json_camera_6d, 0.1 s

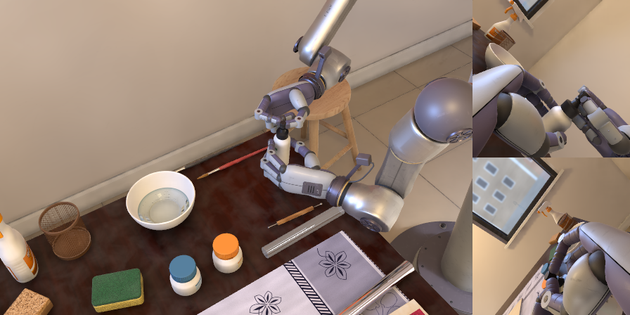R 95 -59 1079, -6 75 -66, -99 4 14, 0, tips 17 39 117, 24 59 112, 6 32 79, -11 28 71. L 101 -27 1123, -31 -64 71, 95 -19 24, 30, tips 16 -28 136, 25 -75 137, 5 -74 138, -14 -72 134. Camera 901, -7 -70 -71
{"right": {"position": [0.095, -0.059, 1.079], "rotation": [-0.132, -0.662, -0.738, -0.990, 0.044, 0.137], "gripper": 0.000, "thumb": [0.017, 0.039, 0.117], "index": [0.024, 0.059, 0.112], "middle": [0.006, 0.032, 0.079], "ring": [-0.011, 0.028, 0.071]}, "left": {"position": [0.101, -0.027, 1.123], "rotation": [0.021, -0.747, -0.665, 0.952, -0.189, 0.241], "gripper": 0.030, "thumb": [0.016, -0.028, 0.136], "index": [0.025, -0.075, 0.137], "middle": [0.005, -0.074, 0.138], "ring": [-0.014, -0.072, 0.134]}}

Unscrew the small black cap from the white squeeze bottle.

{"right": {"position": [0.096, -0.059, 1.078], "rotation": [-0.128, -0.658, -0.742, -0.991, 0.106, 0.077], "gripper": 0.000, "thumb": [0.021, 0.065, 0.090], "index": [0.023, 0.040, 0.099], "middle": [0.005, 0.032, 0.079], "ring": [-0.011, 0.028, 0.071]}, "left": {"position": [0.102, -0.028, 1.124], "rotation": [0.020, -0.749, -0.662, 0.954, -0.184, 0.237], "gripper": 0.016, "thumb": [0.016, -0.057, 0.126], "index": [0.025, -0.061, 0.133], "middle": [0.005, -0.061, 0.132], "ring": [-0.015, -0.067, 0.133]}}
